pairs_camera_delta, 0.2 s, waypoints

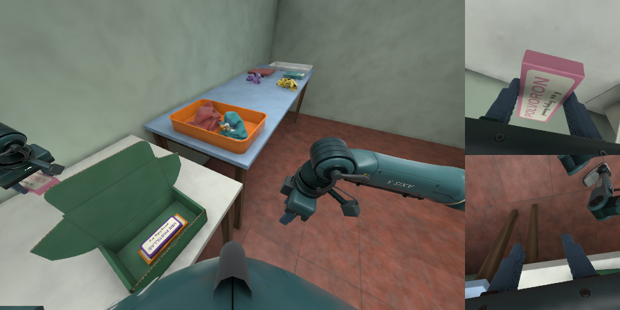R 149 152 425, -13 70 70, -44 59 -67, 50. L -599 80 471, -48 55 68, -28 64 -71, 55. Base. Head 0 41. Camera 542, 0 -75 -66

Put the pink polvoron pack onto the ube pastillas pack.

R: position x=+0 y=+0 z=+0 | L: position x=+0 y=+0 z=+0 grip=-8 | base forward=-1 left=-13 turn_left=+4.4
